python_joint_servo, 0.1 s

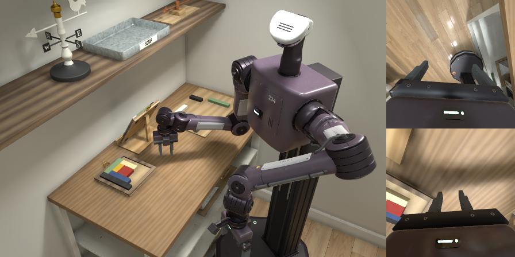R joints -6 5 14 111 22 -108 73, 397 -352 67, 0 0 -100, -96 29 0, 39. L joints -49 131 30 116 -55 12 147, 424 286 174, 0 0 -100, 0 -100 0, 110. Torso joints 790. Base. Camera 845 831 1152, -36 -72 -60, -89 45 0
right.servo_j([-0.097, 0.089, 0.236, 1.936, 0.378, -1.877, 1.272])
right.gripper.move(0.039)
left.servo_j([-0.852, 2.283, 0.520, 2.028, -0.967, 0.209, 2.562])
left.gripper.move(0.110)
torso.move(0.790)
base.move(0.000, 0.000, 0.000)

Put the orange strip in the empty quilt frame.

right.servo_j([-0.261, 0.071, 0.294, 2.070, 0.503, -1.869, 1.475])
left.servo_j([-0.854, 2.284, 0.520, 2.027, -0.966, 0.208, 2.562])
